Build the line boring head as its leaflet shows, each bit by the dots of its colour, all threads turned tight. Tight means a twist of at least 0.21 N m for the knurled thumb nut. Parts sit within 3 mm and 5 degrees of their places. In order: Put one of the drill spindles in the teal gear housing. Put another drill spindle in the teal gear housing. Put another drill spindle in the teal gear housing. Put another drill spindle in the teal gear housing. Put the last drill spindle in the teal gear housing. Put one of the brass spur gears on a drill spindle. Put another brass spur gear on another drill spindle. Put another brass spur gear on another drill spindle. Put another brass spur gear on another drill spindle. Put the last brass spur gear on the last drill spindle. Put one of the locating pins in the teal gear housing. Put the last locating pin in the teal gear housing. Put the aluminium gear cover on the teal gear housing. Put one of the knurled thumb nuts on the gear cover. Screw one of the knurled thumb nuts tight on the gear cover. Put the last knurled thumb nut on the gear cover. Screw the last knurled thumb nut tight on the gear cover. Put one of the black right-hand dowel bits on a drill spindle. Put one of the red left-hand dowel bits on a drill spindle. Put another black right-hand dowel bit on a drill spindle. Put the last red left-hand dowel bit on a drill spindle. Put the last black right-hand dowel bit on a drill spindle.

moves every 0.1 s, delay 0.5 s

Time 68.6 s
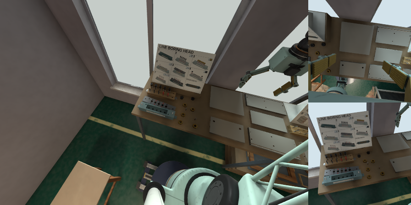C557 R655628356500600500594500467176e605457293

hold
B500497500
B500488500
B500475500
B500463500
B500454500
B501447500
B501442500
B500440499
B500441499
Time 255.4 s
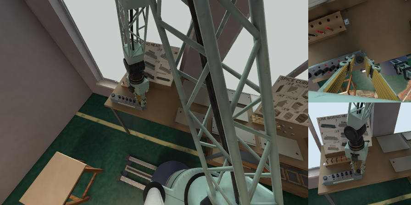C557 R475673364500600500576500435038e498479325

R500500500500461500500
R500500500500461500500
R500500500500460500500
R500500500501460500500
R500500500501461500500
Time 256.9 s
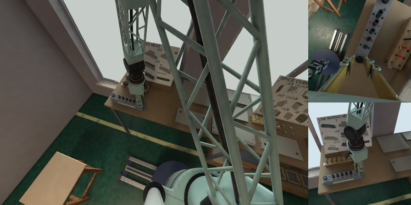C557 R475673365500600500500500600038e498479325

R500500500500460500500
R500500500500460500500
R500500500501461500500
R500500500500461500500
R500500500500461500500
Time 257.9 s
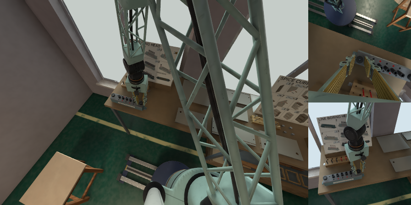C557 R475673365500600500400500504038e498479325

hold
hold
hold
hold
hold
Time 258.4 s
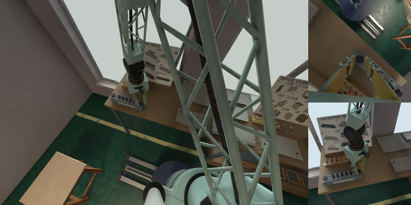C557 R475673365500600500404500473038e498480325

R501500500500506500500
R501500500500522500500
R501500500500535500500
R500500500500540500500
R500500500500540500500
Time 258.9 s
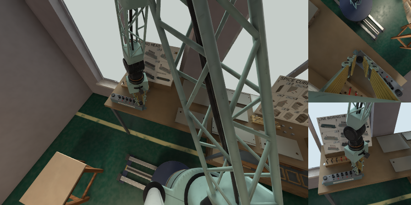C557 R475673365500600500403500474028e498479325

R501500500500540500500
R501500500500540500500
R500500500500539500500
R500500500500539500500
R500500500500540500500
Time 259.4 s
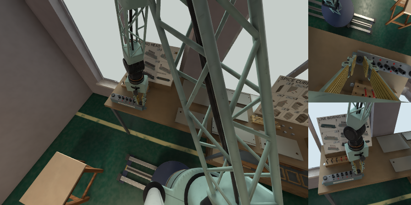C557 R475673365500600500403500526028e498479325

R500500500500540500500
R500500500500540500500
R500500500500540500500
R500500500500539500500
R500500500500539500500
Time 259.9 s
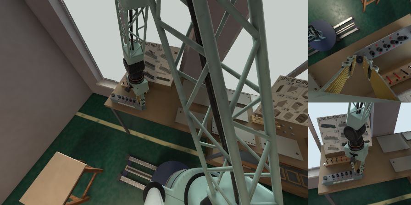C557 R475673365500600500448500585028e498480325

R500500500500539500500
R500500500500540500500
R500500500500540500500
R500500500500539500500
R501500500500539501500
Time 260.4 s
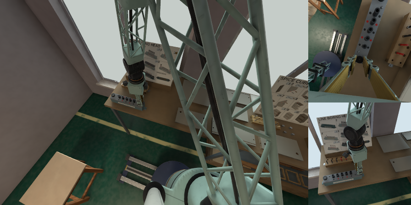C557 R475673364500600500521500598028e498480325

R500499500500540500500
R500499500500540500500
R500499500500539500500
R501499500500539500500
R501499500500539500500
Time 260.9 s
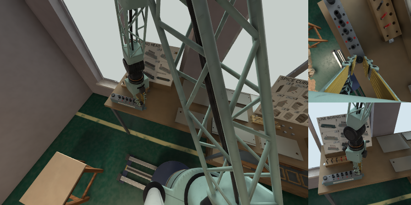C557 R475673364500600500583500556028e498480325

R501499500500540500500
R500499500500540500500
R501499500500540500500
R501499500500539500500
R501499500500539500500
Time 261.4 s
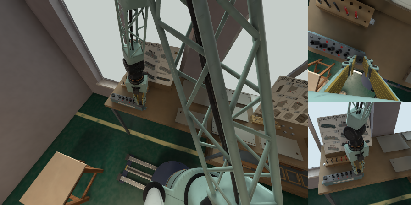C557 R475673364500600500599500484028e498480325

R501499500500540500500
R501499500500540500500
R501499500500540500500
R501499500500539500500
R501499500500539500500
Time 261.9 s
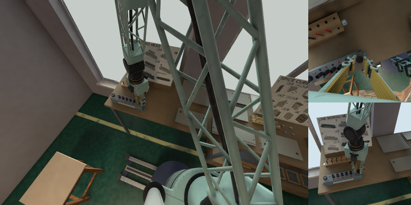C557 R475673364500600500560500420028e498480325

R501499500500540500500
R501499500500540500500
R501499500500539500500
R501499500500530500500
R501499500500515500500
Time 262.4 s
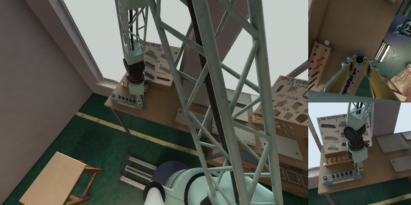C557 R475673365500600500488500401028e498480325

hold
hold
R501499500500499500510
hold
hold
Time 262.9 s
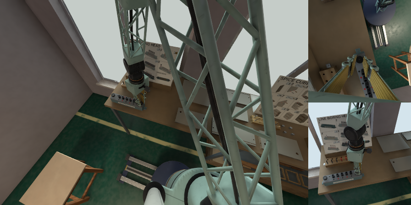C557 R475673365500600500430500428028e498480325

hold
hold
hold
R500500500500497500500
R500500500500483500500
R500500500500468500500
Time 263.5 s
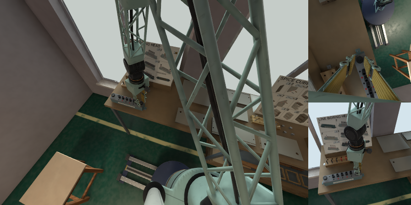C557 R475673365500600500429500429038e498479325

R499500500500461500500
R500500500500460500500
R500500500500461500500
R500500500500461500500
R500500500500460500500
R500500500500460500500
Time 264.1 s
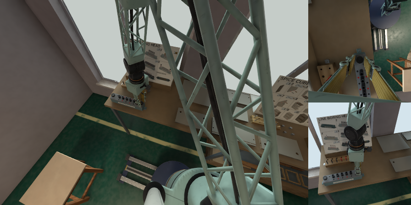C557 R475673365500600500450500414038e498479325

R500500500500460500500
R500500500500461500500
R500500500500461500500
R500500500500461500500
R500500500500460500500
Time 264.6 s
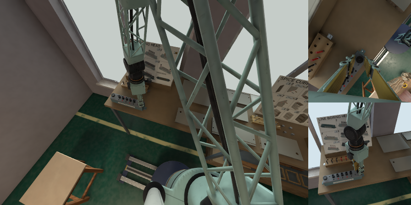C557 R475673365500600500523500403038e498479325

R500500500500460500500
R500500500500461500500
R500500500500461500500
R500500500501460500500
R500500500501460500500
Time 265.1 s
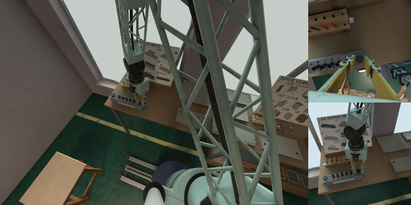C557 R475673365500600500584500446038e498479325

R500500499500461500500
R500500500500461500500
R500500500500460500500
R500500500500461500500
R500500500500461500500
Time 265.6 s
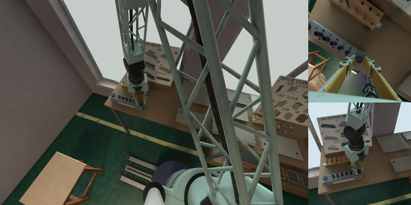C557 R475673365500600500598500519038e498479325

R500500500500460500500
R500500500500460500500
R500500500500461500500
R500500500500461500500
R500500500500461500500
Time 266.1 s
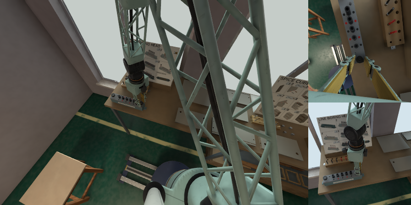C557 R475673364500600500558500581038e498479325

R500500500500460500500
R500500500500460500500
R500500500501461500500
R501500500501461500500
R500500500500460500500
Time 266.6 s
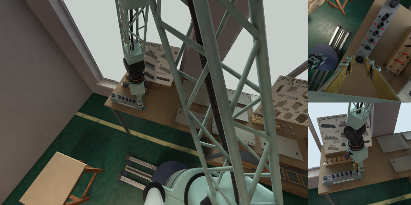C557 R475673364500600500486500599038e498479325

R500500500500460500500
R500500500500461500500
R500500500500461500500
R500500501500461500500
R500500500500466500500
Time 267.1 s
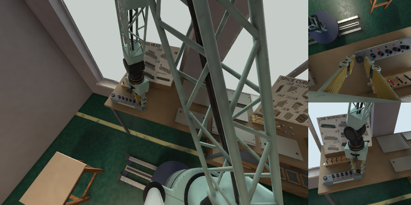C557 R475673364500600500422500562038e498479325

R500500500500481500500
R500500500500494500500
hold
R500500500500501500462
R500500500
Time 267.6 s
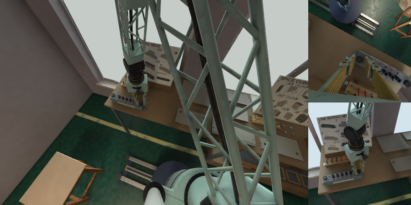C557 R475673365500600500400500491038e498479325

hold
hold
hold
hold
R501500500500505500500
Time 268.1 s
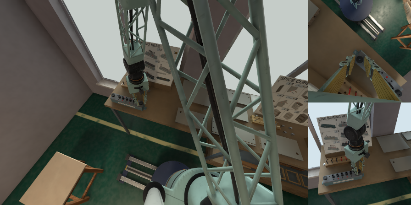C557 R475673365500600500404500473038e498479325

R501500500500520500500
R500500500500534500500
R500500500500539500500
R501500500500540500500
R501500500500540500500
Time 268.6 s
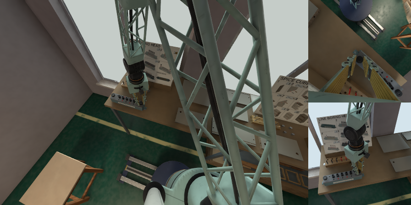C557 R475673365500600500403500475028e498479325

R501500500500540500500
R500500500500540500500
R500500500500540500500
R500500500500539500500
R501500500500539500500
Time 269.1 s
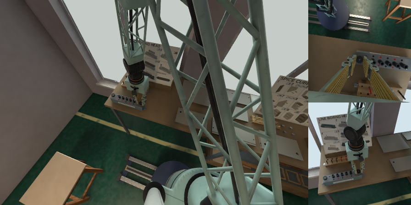C557 R475673365500600500408500539028e498479325

R501500500500540500500
R500500500500540500500
R500499500500539500500
R500499500500539500500
R501499500500540500500
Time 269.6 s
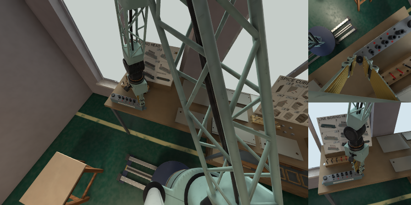C557 R475673365500600500460500592028e498479325

R501499500500540500500
R501499500500539500500
R500499500500539500500
R500499500500540500500
R500499500500540500500
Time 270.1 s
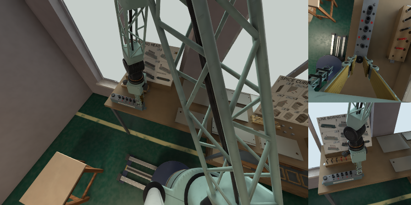C557 R475673364500600500534500594028e498480325

R501499500500539500500
R501499500500539500500
R501499500500540500500
R501499500500540500500
R501499500500539500500
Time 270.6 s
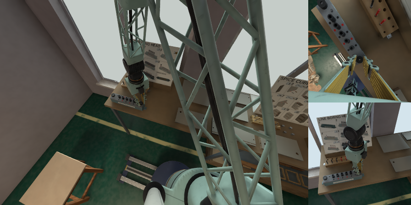C557 R475673364500600500590500544028e498480325

R501499500500539500500
R501499500500540500500
R501499500500540500500
R501499500500540500500
R501499500500540500500
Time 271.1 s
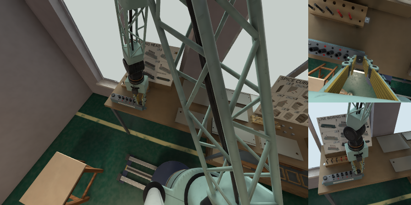C557 R475673364500600500595500470028e498480325

R501499500500540500500
R501499500500539500500
R501499500500539500500
R501499500500540500500
R501499500500540500500
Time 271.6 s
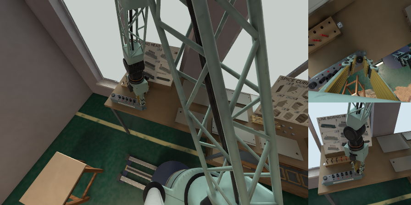C557 R475673364500600500548500412028e498480325

R501499500500539500500
R501499500500539500500
R501499500500532500500
R501499500500516500500
R501499500500504499500
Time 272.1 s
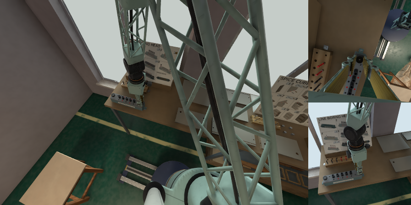C557 R475673365500600500474500403028e498480325

hold
hold
hold
R501499500500499500510
hold
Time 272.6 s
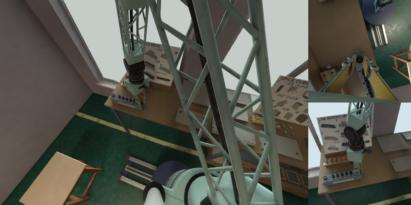C557 R475673365499600500429500429028e498480325

hold
R500499500
R500500500500492500500
R500500500500477500500
R500500500500464500500
R500500500500460500500
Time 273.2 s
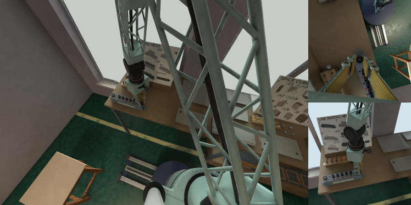C557 R475673365500600500429500429033e498480325

R500500500500460500500
R500500500500460500500
R500500500500461500500
R500500500500461500500
R500500500500460500500
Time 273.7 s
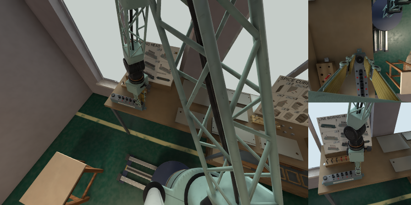C557 R475673365500600500455500411038e498479325

R500500500500460500500
R500500500500461500500
R500500500500461500500
R500500500500461500500
R500500500500460500500
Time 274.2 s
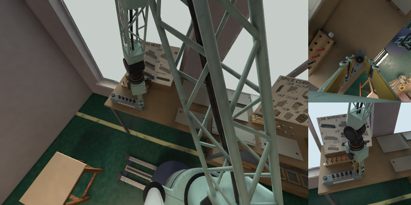C557 R475673365500600500529500404038e498479325

R500500500500460500500
R500500500500461500500
R500500500500461500500
R500500500500461500500
R500500500500460500500
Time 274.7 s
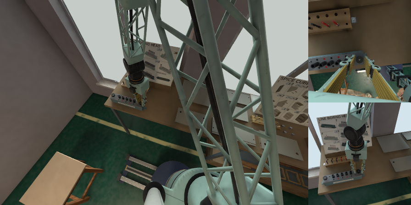C557 R475673365500600500587500451038e498479325

R500500500500460500500
R500500500500461500500
R500500500500461500500
R500500500500460500500
R500500500500461500500
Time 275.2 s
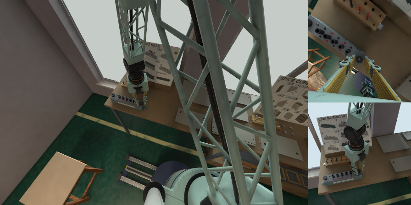C557 R475673365500600500597500524038e498479325

R500500500500461500500
R500500500500460500500
R500500500500460500500
R500500500500462500500
R500500500500476500500
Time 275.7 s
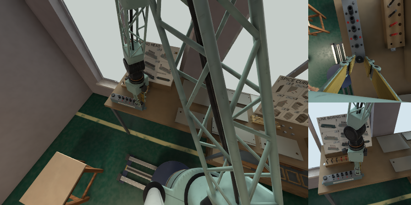C557 R475673365500600500553500585038e498479325

hold
hold
R500500500500501500462
hold
hold
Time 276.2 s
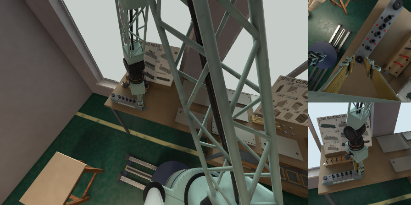C557 R475673365500600500481500598038e498480325

hold
R500500500
hold
R500500500500501500500
R500500500500515500500
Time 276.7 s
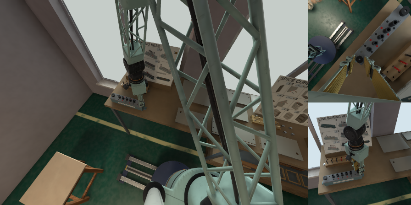C557 R475673365500600500474500597033e498480325

R500500500500531500500
R500500500500539500500
R500500500500540500500
R500500500500540500500
R500500500500540500500
R500500500500540500500
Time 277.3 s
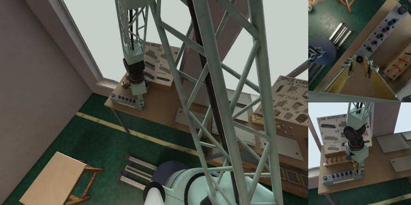C557 R475673365500600500483500599028e498479325

R500500500500540500500
R500500500500540500500
R500500501500540500500
R500500501500541500500
R500500501500540500500
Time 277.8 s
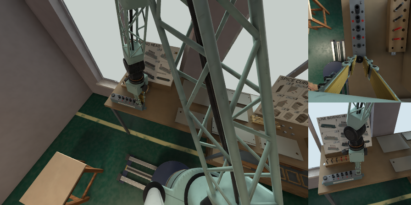C557 R475673364500600500556500583028e498479325

R500500501500540500500
R500500501500540500500
R501500501500540500500
R501500501500540500500
R501500501500540500500
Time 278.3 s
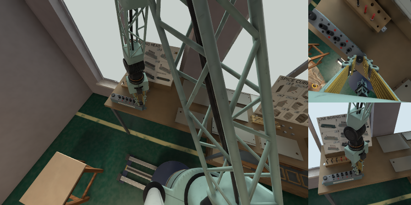C557 R475673364500600500598500521028e498480325

R501500500500541500500
R501500500500541500500
R500500500500529500500
R500500500500512499500
hold
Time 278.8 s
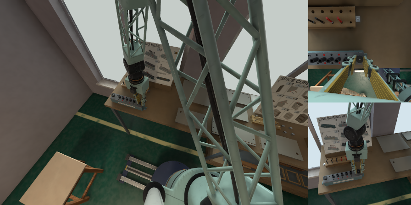C557 R475673364500600500585500447028e498480325

hold
R500499500499517502500
R500499500500534501500
R500500500500539499500
R499500500500540499500
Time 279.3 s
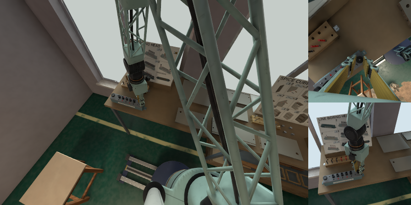C557 R475673365500600500543500410029e498480325

R500500500500539500500
R500500500501526501500
R500500500500510500500
hold
hold
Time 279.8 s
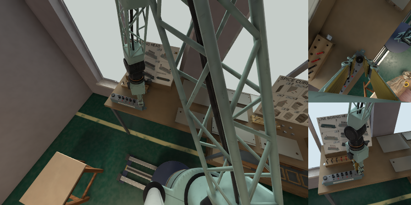C557 R475673365500600500505500400030e498480325

R500500500500501501511
hold
hold
hold
R500499500
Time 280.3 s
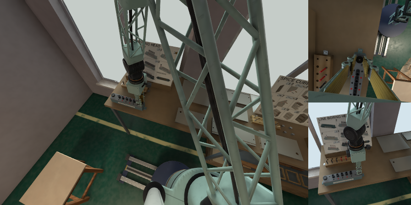C557 R475673364501600500468500405029e498480325

R500491501
R499482502500500500484
R492481510
R484487521
R475495532
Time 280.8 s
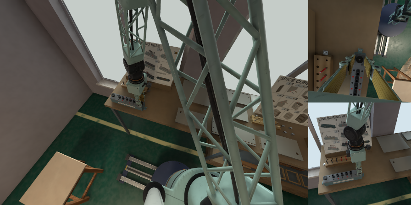C557 R475673365500600500467500406040e498480325

R469499540
R466501544
R466501544
R466501544502499501500
R466501544
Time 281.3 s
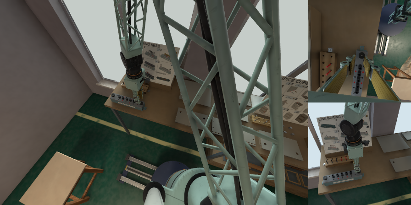C557 R472666369500600500467500406030e499476322

R465502544
R466502544
R466503544
R468504542
R475507532
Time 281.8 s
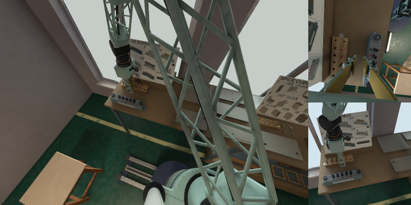C557 R454665392501600498467499406024e491488331

R484510521
R492507511
hold
R499500500
R500500500501499501500
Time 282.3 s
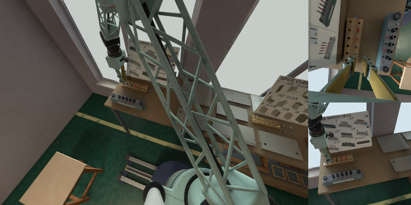C557 R436666415501600498468499405024e483505341

hold
R500500500
hold
hold
R500508500
